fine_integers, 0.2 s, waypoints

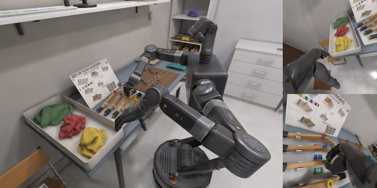R 502 -96 124, 2 -3 -100, 59 -81 3, 13, tips 15 31 124, 24 58 125, 6 61 125, -10 43 56, -22 42 51. L 356 382 294, 0 0 -100, -100 0 0, 96, tips 15 12 123, 21 -106 124, 4 -106 125, -13 -107 122, -28 -104 102. Base. Camera 233 851 806, 14 -81 -57, -99 -17 0
50200,-9572,12427,29548,9696,200,1288,1516,3147,12402,2365,5751,12529,605,6119,12517,-1048,4319,5571,-2200,4186,5110,35558,38201,29377,22189,-22175,4,9600,1509,1201,12308,2107,-10566,12423,400,-10620,12530,-1251,-10691,12154,-2811,-10438,10221,0,0,0

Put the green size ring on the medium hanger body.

50211,-9571,11846,29554,9693,200,38,1671,4423,12005,2218,5041,12288,583,5491,12279,-1071,4354,5544,-2156,4181,5111,35561,38197,29371,22185,-22175,10,9600,1509,1201,12308,2107,-10566,12423,400,-10620,12530,-1251,-10691,12154,-2811,-10438,10221,-6,0,0
